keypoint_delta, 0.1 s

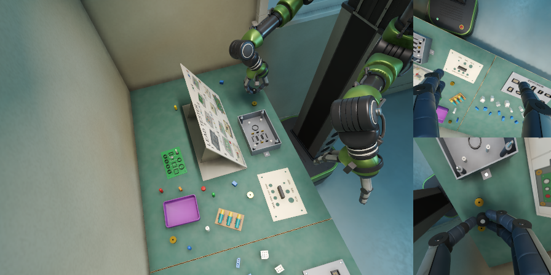R 145 827 753, -2 100 2, -100 -2 4, 14, tips 0 -17 146, 12 14 147, -12 14 147. L 317 657 247, 0 100 0, 56 0 -83, 126, tips 0 75 145, 12 -74 147, -12 -74 147. Base. Camera 926, -8 85 52, 100 9 0

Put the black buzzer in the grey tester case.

R497502413486499502514500493t500505498i500495499m500497498 L500500499500501501500500501 B500500500
